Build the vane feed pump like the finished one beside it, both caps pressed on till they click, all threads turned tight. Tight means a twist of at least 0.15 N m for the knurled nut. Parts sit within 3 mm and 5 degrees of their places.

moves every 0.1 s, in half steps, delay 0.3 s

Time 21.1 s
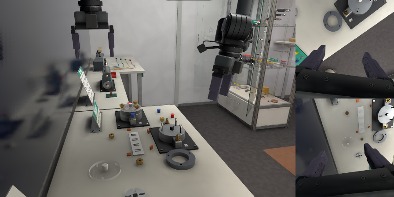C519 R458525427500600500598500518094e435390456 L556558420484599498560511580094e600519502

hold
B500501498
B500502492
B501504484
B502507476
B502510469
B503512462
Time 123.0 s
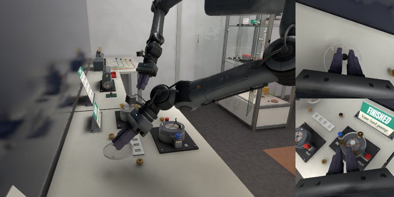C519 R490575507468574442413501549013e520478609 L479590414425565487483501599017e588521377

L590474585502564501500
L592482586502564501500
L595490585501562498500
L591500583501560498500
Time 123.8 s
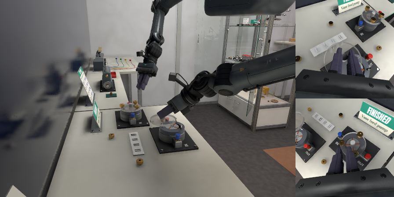C519 R490575507468574442413500549013e520478609 L516583448441565547563501578017e603509360

hold
hold
hold
hold
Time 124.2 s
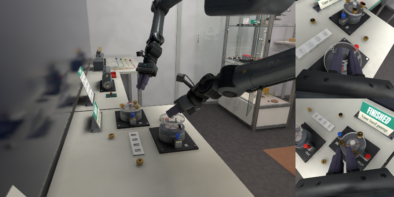C519 R490575507468574442413500549013e520478609 L522585452446565553570500572017e603509360

L500502500
L502506501
L502512501
L502516501
L500520500
L500522500
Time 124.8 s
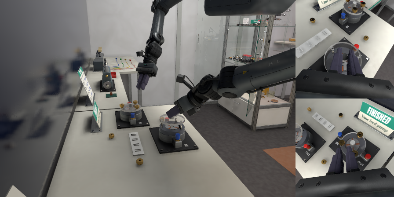C519 R490575507468574442413500549013e520478609 L522587452446565553570500572017e603510361

L500520500
L501518498
hold
L499502502
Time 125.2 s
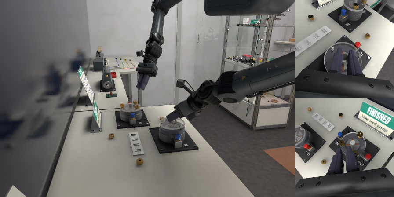C519 R490575507468574442413500549013e520478609 L522592452446565553570500572017e603511362

hold
hold
L500500500500500500510
L500500500500500500509
hold
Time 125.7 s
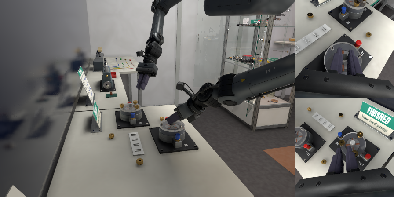C519 R490575507468574442413500549013e520478609 L522593452446565553570500572017e603512363

hold
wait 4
R510512494505496498527 L500484500
R522526486514492493500 L501466494
R541548475527482486500 L510456469498492499500
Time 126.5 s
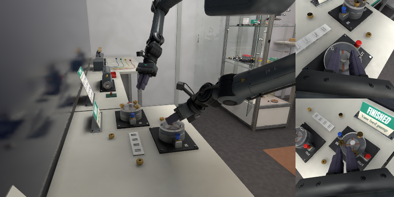C519 R490575507468574442413500549013e520478609 L522593452446565553570500572026e603512363

R555566469540474481500 L520456443496484498500
R563576466552468480500 L534462414495476496500
R565578467555466482500 L540468393496470494500
R563570466555466486500 L542476385496468494500
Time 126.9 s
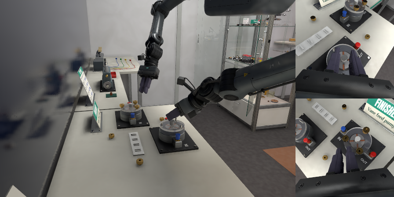C519 R496583504479584451408500540025e519490603 L523585448444566550567501574026e608506358

R559560469552470489500 L544480384498466495500
R544536472538478494500 L544484384498466495500
R531516482523486498500 L544486384496466494500
R516506494 L543490392498468495500
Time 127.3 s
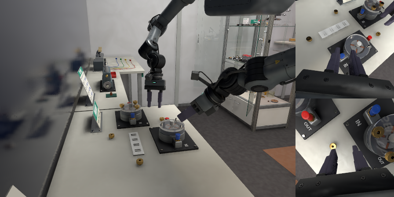C519 R512601495499599490401500514040e512514576 L533578421436570532545500589026e624492350

L541492400498470495500
L529496425500480496500
L518498453499488497500
L509500477
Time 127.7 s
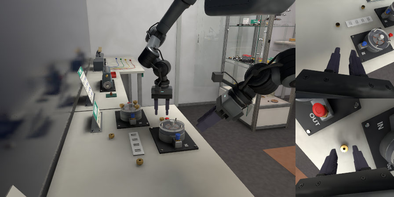C519 R516603493500600500400500508040e511519566 L542576399434573517525500597026e636478347

hold
hold
hold
R502518501
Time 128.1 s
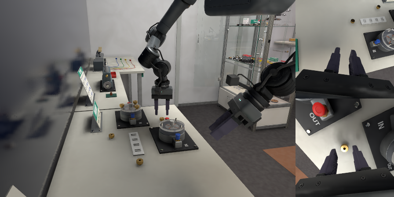C519 R516603493500600500400500508040e511519566 L546575391434574511517500599026e638474347

R501534503502500501500
R502536501 L500500500
R500530500
R500518500
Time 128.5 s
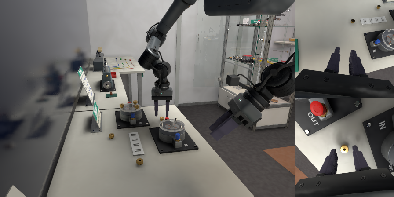C519 R516607493500600500400500508040e512520566 L546575391434574511517501599026e638474347

hold
hold
R499500502500500500460
R499500502
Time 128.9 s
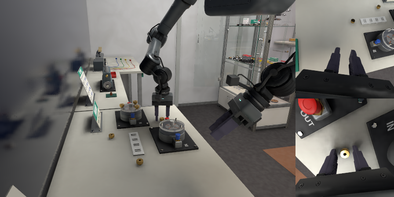C519 R516611493500600501400500508040e513521565 L545575391434574511517501599026e638474347

hold
hold
hold
hold
hold
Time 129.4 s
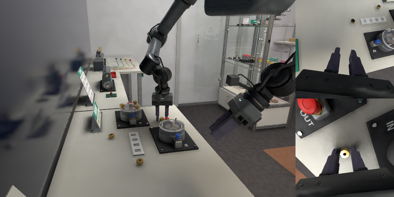C519 R516611493500600501400500508022e513520565 L545575391434574511517501599026e638474347

hold
R501484498
R499466493500494500500
R497446470500462500500e469490467
R496430443500430500500e431470431
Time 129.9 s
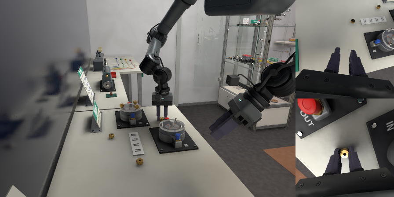C519 R516610493500600501400500508022e513520565 L546575391434574511517501599026e638474347

R494430420500412500500e402446395 L499500497
R493438408501404498500e397426373
R494448402503402499500e410410359
R493458399502402501500e431398356
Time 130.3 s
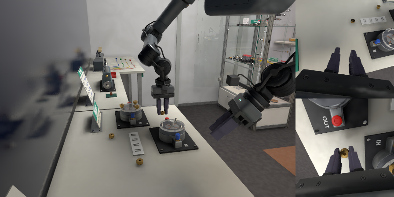C519 R515596482499600499407499464022e499514552 L545576391434574511517501599026e638474347

R492476396500406500500e456400359
R492494405501416498500e486430380
R493508430500440500500
R498514457498466499500
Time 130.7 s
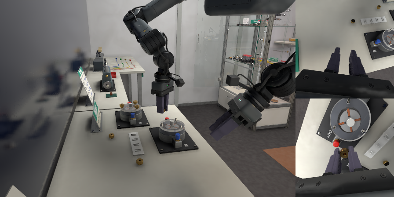C519 R514588459499600500456500410022e484493521 L545575390434574511517501599026e638474347

R500510482498484499500
hold
hold
hold
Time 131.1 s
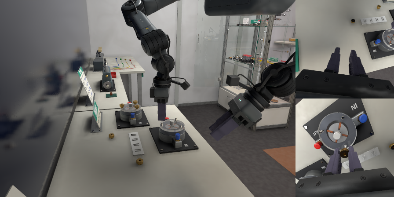C519 R513590449500600500486500401022e486490509 L546575391434574511517501599026e638474347

R500502500500472500500
R500504500500446500500e495472482
R501502498500442500500e491438458
R504502497500444500500e498390421
R499506502500458500500e509396420
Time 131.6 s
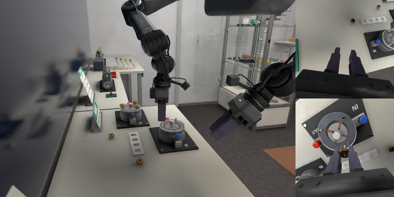C519 R513590449500600500507500400022e485487508 L545575391434574511517501599026e638474347

R496512505e512452457
R498518504501496498500e508492484
R500518500
R500512500
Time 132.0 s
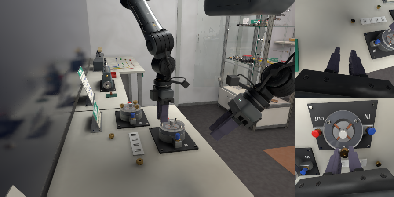C519 R513592448500600499536500407022e486469494 L545575390434574511517501599026e638474347

R502506501
hold
hold
R502502501500550500500
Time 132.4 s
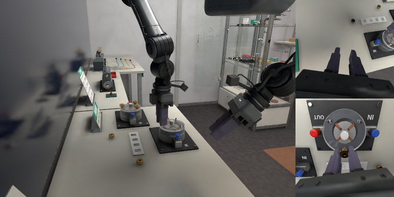C519 R513594448500600500536500407022e487470493 L545575390434574511517501599026e638474347

R502502501500598500500
R502502501500614500500
R502502501500616500500
R500502500500616500500
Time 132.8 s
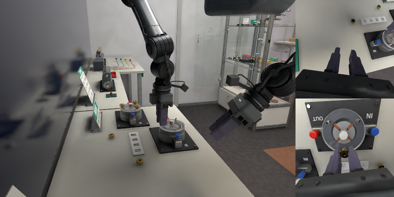C519 R513594448500600500501500400022e486474496 L545576391434574511517501599026e638474347

R500502500500616500500
R500502500500616500500
R500502500500616500500
R500502500500616500500
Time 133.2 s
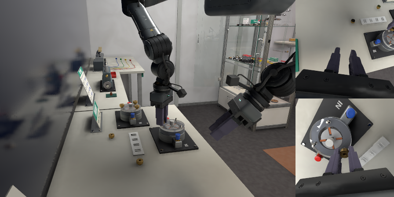C519 R513594449500600500431500427022e485483503 L545575391434574511517501599026e638474347

R500502500500616500500
R500502500500616500500
R500502500500616500500
R498502499500616500500
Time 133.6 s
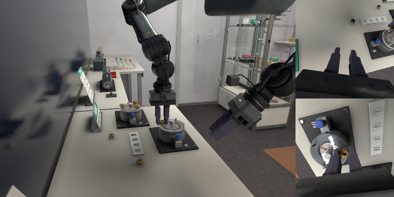C519 R513594449500600500401500517022e487491508 L545575391434574511517501599026e638474347

R498504499500616500500
R498504499500616500500
R498504499500616500500e505512507
R498504499500616500500e501502503
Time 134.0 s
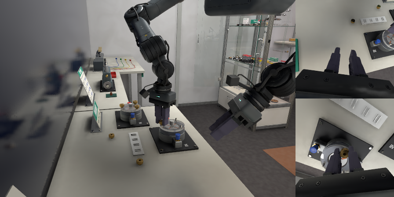C519 R513594449500600500450500587022e490499513 L546575391434574511517501599026e638474347

R497504501500616500500e501502503
R497504501500614500500e499498502
R497504501500616500500e501504503
R499504502500616500500e501504503
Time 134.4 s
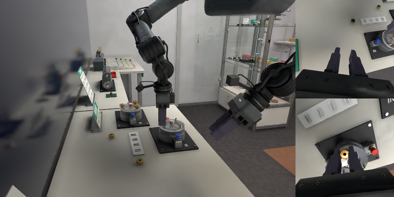C519 R513594449500600500525500597022e491501514 L545575391434574511517501599026e638474347

R499504502500616500500e501504503
R499504502500616500500e504504502
R499504502500616500500e502502501
R499504502500614500500e503506504
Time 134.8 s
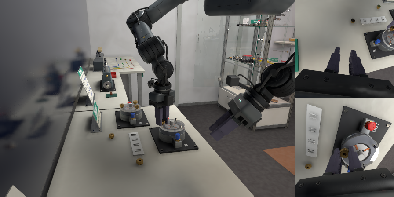C519 R513594448500600500594500533022e491501514 L545575390434574511517501599026e638474347

R499504502500614500500e502504501
R499504502500616500500e505508504
R499504502500610500500
R500504500500586500500
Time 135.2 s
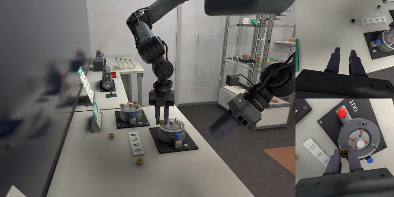C519 R513594448500600500586500449022e491502514 L545576391434574511517501599026e638474347

R500504500500560500500
R500504500500546500500
R500502500500544500500e519526511
R501504498498542499510e547560522
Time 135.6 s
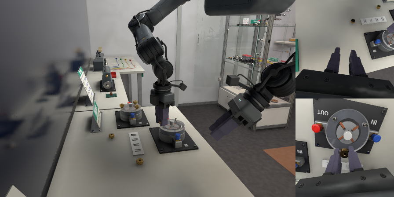C519 R513594448500600500541500409022e494506516 L545575391434574511517501599026e638474347

R500506500498530499508e550560520
hold
hold
R500506500500500500500
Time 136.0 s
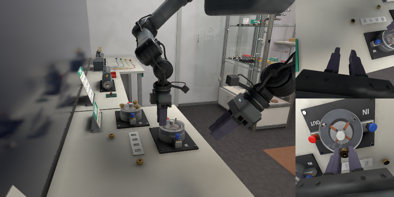C519 R513594449500600499511500401022e501515519 L545576391434574511517500599026e638474347

hold
hold
hold
hold
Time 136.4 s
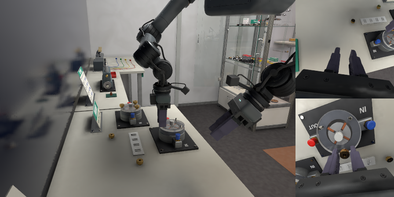C519 R513595449500600500508500400030e502516520 L545575391434574511517501599026e638474347

R501496498500454500500e471468491
R501496498500406500500e445434476
R497498501500390500500e449432476
R498500504500390500500
R501500503500388500500
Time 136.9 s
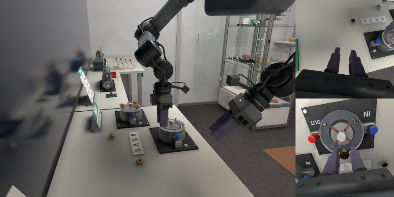C519 R513595448500600499542500409030e496509517 L546575390434574511517501599026e638474347

R502500501500388500500e482468482
R501498498500390500500
R498498499500390500500
R500500500500388500500
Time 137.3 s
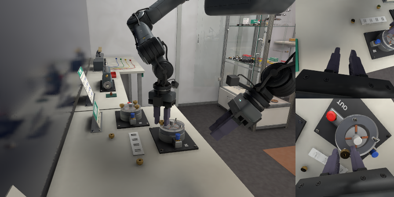C519 R513595449500600500598500482030e490500514 L546576391434574511517501599026e638474347

R500500500500388500500e489466477
R500498500500390500500
R500498500500390500500
R500500500500388500500
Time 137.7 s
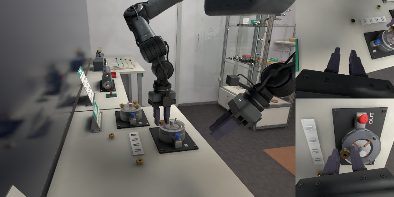C519 R513595449500600500585500553030e487493510 L545576391434574511517501599026e638474347

R500500500500388500500
R500500500500390500500
R500500500500390500500
R500498500500390500500
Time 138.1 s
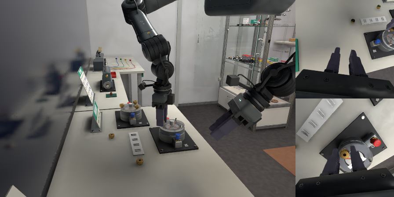C519 R513595449500600500505500600030e486486505 L545575391434574511517501599026e638474347

R501498498500390500500
R500500500500390500500e502476481
R500500500500388500500e501484489
R500500500500388500500e500490496
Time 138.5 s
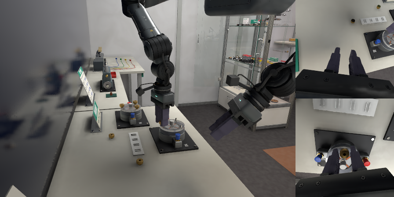C519 R513594448500600500429500570030e486478499 L545575391434574511517501599026e638474347

R500500500500388500500e500498500
R500498500500390500500e498500504
R500500500500390500500e498502504
R500500500500388500500e498502504
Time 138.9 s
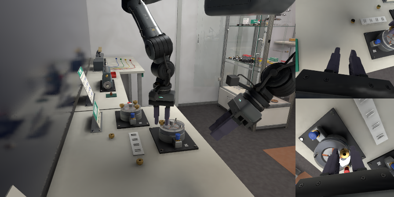C519 R513594449500600500400500503030e486476497 L545575390434574511517501599026e638474347

R500500500500388500500e500498500
R500498500500390500500e499492497
R501498498500390500500e500498500
R500500500501388498500
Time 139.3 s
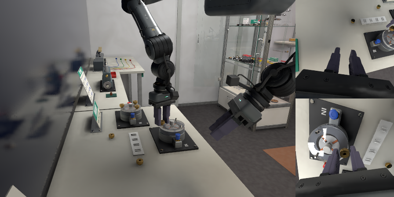C519 R513594449499600500432500427030e486476498 L545575390434574511517501599026e638474347

R500500500501396498470
R500500500500436500500
R500500500500478500500
hold
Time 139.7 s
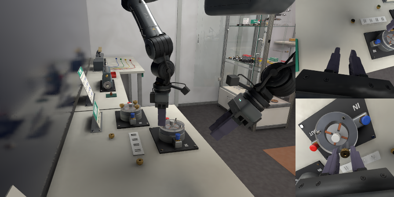C519 R513594448500600500514500401030e486473495 L545575390434574511517501599026e638474347

hold
hold
hold
hold
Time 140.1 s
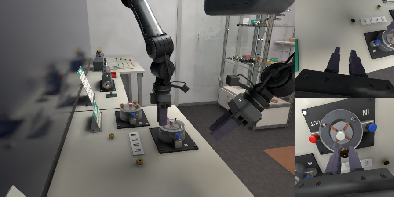C519 R513594448500600500518500402022e487472494 L545575391434574511517501599026e638474347

R500500500500548500500
R500500500500594500500
R500500500500610500500
R500500500500612500500
R500500500500612500500
